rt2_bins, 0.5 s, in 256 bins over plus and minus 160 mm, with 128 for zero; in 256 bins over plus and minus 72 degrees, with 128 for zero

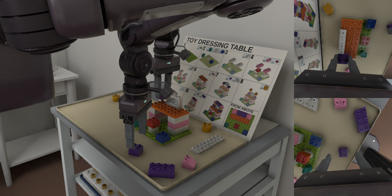R 348 -82 58, 0 0 -100, -88 -48 0, 74. L 547 27 112, 0 1 -100, -100 2 0, 31. Base. Camera -60 -610 422, 60 72 -35, 77 -64 0

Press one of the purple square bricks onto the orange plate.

0 126 128 126 128 128 127 83 128 127 126 127 128 127 255 128 128 128
